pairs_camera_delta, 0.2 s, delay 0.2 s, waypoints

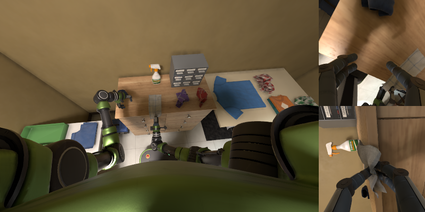R -30 87 912, -5 -75 66, 2 66 75, 0, tips 0 -2 145, 12 8 148, -12 10 145. L -263 -22 865, 17 33 93, 78 -62 8, 60, tips 0 39 146, 12 -38 146, -12 -38 146. Base. Camera 1015, 0 -46 -89

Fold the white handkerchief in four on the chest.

R: position x=+0 y=-20 z=-29 rotation rx=-12.8 ry=+0.7 rz=+0.0 thumb thumb_x=+0 thumb_y=+21 thumb_z=-13 index index_x=+0 index_y=-21 index_z=-10 middle middle_x=+0 middle_y=-10 middle_z=-5 | L: position x=-1 y=+0 z=+0 grip=-1 thumb thumb_x=+0 thumb_y=+0 thumb_z=+0 index index_x=+0 index_y=+0 index_z=+0 middle middle_x=+0 middle_y=+0 middle_z=+0 | base forward=+0 left=+0 turn_left=+0.0
